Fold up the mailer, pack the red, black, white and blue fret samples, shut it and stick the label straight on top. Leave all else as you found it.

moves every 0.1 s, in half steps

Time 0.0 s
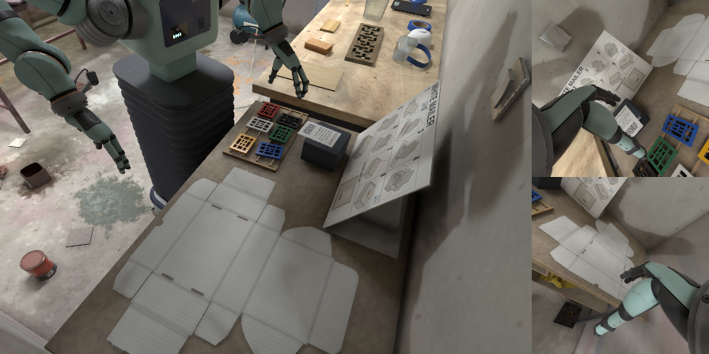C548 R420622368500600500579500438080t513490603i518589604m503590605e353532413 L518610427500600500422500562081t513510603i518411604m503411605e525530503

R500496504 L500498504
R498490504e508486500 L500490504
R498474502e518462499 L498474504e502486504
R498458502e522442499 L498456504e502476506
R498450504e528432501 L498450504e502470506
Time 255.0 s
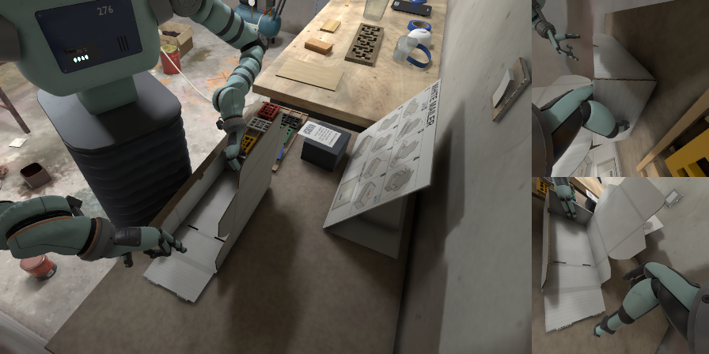C548 R455633314510599503596489526060t513490603i513589604m505537562e363614325 L494659396556578474531508595005t509468603i518451604m503449605e494616499

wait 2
L498496500
hold
R496496502 Li499506498m501507497
R494496504
hold
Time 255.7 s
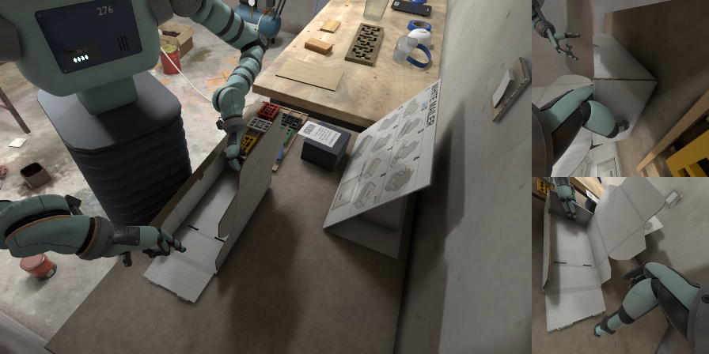C548 R454633315510599503596489526060t513490603i513589604m505537562e362614325 L494659395557578475531508595005t509467603i517451604m504449605e494616499

hold
R502504500500494502500 Lt504487495i500506498m500506497
R506510500500488502500e520502503 Lt502494498i500503499m500503499
R508512500498486502500 Lt500501500i500499500m500499500
R508512500498486502500 L498494500500500502500t500501500
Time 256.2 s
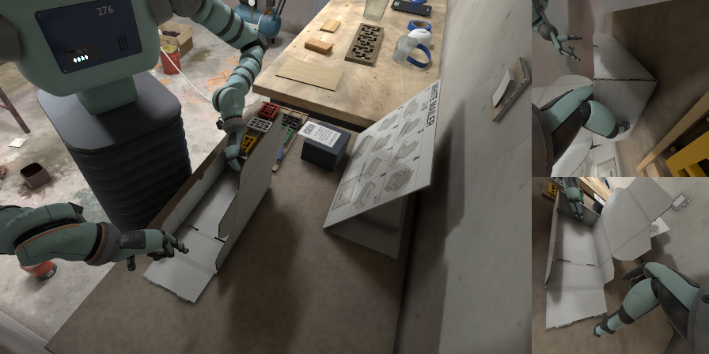C548 R456635314508600503594491534060t513490603i513589604m505537562e365614326 L494659395556579475531508595007t509469603i517450604m504448605e494616499

R508514500498486504500 L498474500502500510500t500501500i500498500m500498500
R510516498498484504500 L498452500507498520500t500501500i500497500m500498500
R512518498496484504500 L500438498509496526500t500503500i500496500m500496500
R512518500496484504500 L498432492511496530500t502511501i500492501m500493500
R512520498496486506500 L489446474513496534500t503511501
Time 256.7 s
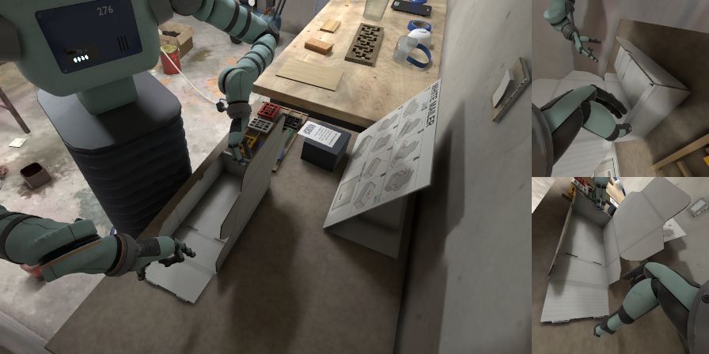C548 R459641313504600502588496548060t513490603i513589604m505537562e372612326 L493646394539591482527507596020t510476604i517444604m504442605e504607495

R512526496496488506500 L480468453513496534500i500495501
R514528495496488506500 L476482437513494534500
R512526496496488506500 L473494433513494534500i500498500m499499500
R510520496496490504500 L478514445511496528500t501501500
R508516498496492504500 L484534461509498520500
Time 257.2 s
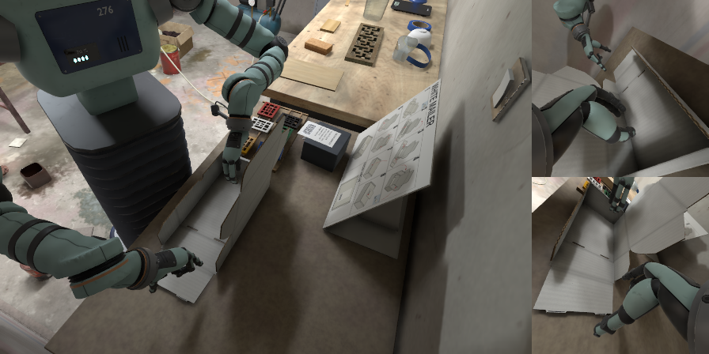C548 R463649312498600499582502557060t513490603i513589604m505537562e380611327 L486646378511599495521502598030t512482604i517440605m503439605e510608474

R506514500496492504500 L491550478504498512500
R504512500496494504500 L498558490502500506500
R502504502 L500560496500500504500
L500552496500500504500
R498498500 L500540498
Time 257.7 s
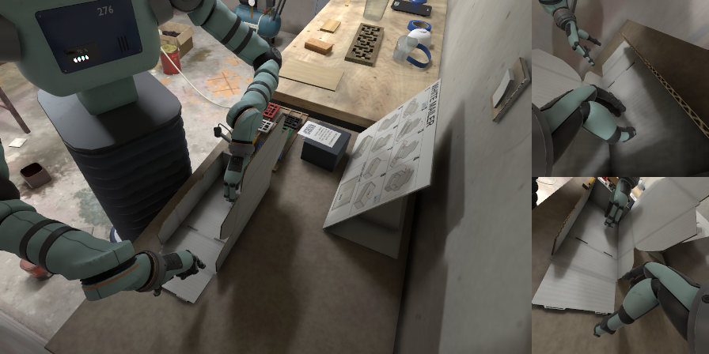C548 R464651312495600497580505560060t513490603i513589604m505537562e383610328 L486661376505600498521501598030t513482604i517439605m503439605e505615470

L498526498
L498518500
L500524502
L500526502t501492500i500503500m500502500
Lt502485498i500508499m500505499
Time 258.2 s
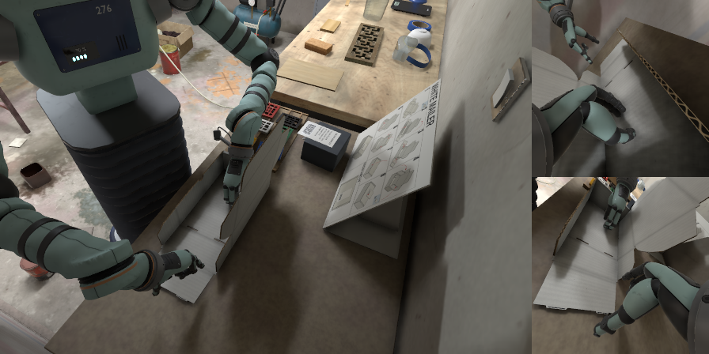C548 R463651312496600497580505560060t513490603i513589604m505537562e384609328 L486663375505600498520501598030t511483604i517440605m503440605e504616470

Lt503476494i500513497m501507498
hold
Lt503480495i501510498m500502499
Lt502502502i501489503m500494502
R504500494 Lt502504502
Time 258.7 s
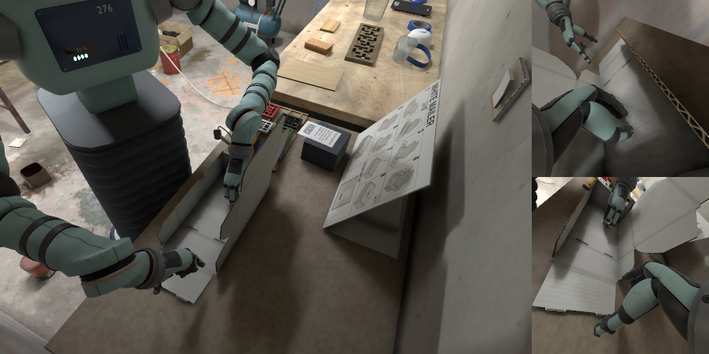C548 R463651312496600497580505560060t513490603i513589604m505537562e384609328 L486663376506600499521500598021t511479603i517449603m504443604e505616470

R506502490 Lt502505503
R504502490 Lt503504502i500490502m500497501
Li500490502
Li500490501m499498500
Lt504500501i500489501
